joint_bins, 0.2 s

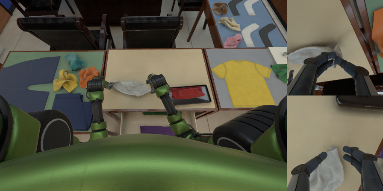R joints -24 -6 108 -7 -62 -170, 462 -62 835, 0 0 -100, -97 -26 0, 39, tips 0 -29 146, 12 28 147, -12 28 147. L joints 8 -14 117 -12 -58 -127, 480 255 860, 32 -28 -91, 64 77 -1, 0, tips 0 6 142, 12 -6 145, -12 -7 145. Torso joints 659. Base. Head 0 69. Camera 88 0 1638, 36 0 -93, 0 -100 0

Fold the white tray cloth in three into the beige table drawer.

128 128 128 128 128 128 80 128 128 128 128 128 128 128 128 128 128 128 128 128 128 128 0 128 128 128 128 128 128 128 128 128 128 128 128 128 128 128
